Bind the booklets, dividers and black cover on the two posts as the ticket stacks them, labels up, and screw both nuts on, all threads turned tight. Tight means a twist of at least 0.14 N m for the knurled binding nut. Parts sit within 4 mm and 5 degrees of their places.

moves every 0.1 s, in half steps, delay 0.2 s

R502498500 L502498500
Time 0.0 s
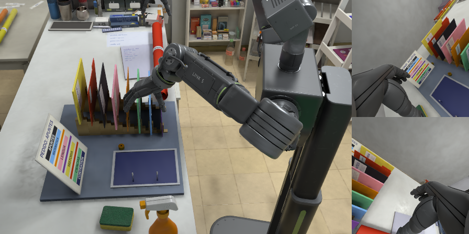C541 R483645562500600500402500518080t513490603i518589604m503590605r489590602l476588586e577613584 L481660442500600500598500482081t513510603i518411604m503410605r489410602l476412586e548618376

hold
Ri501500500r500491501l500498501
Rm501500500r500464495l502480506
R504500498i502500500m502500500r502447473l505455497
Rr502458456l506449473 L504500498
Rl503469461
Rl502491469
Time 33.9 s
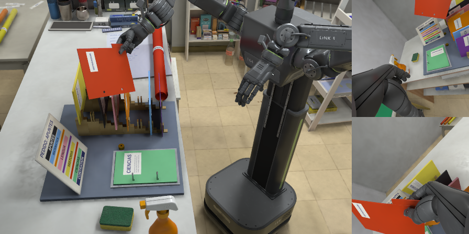C541 R458656505467526409430558542000t512536603i520543605m505544605r491536547l482535542e504635606 L559668469500600500580500560081t513510603i518411604m503410605r489410602l476412586e653626473

R590592435475530466500
R590598435477530466500
R592600435477530466500
R592600435475530466500
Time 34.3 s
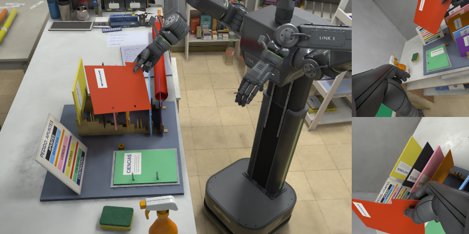C541 R471669494456520412450575542000t512536603i520543605m505544605r491536547l482535542e505637593 L559668469500600500580500560081t513510603i518411604m503410605r489410602l476412586e653626473

R592600435475530466500e520542405
R589598437475528466500
R583598439477528466500
R571596448479526468500
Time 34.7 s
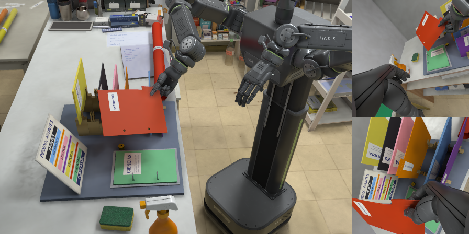C541 R485685483446518418472588538000t512536603i520543605m505544605r491536547l482535542e508644578 L559668469500600500580500560081t513510603i518411604m503410605r489410602l476412586e653626473

R551594460480524472500
R530590474482522476500
R511586487484518479500
R498578494486516481500
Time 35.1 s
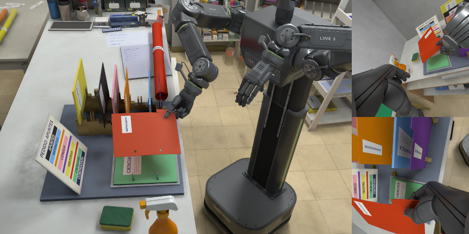C541 R495701474437519425492595530000t512536603i520543605m505544605r491536547l482535542e510653567 L559668469500600500580500560081t513510603i518411604m503410605r489410602l476412586e653626473

R492570499487514485500
R492554501491510487500
R494538503495506492500e498522494
R496520504496504496500
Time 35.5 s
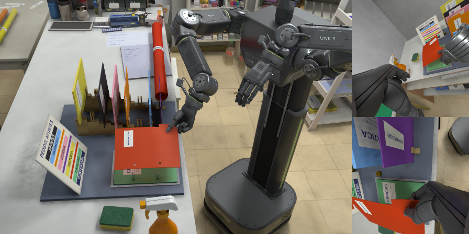C541 R495714473432519429505597522000t512536603i520543605m505544605r491536547l482535542e509661565 L559668469500600500580500560081t513510603i518411604m503410605r489410602l476412586e653626473

hold
hold
hold
hold
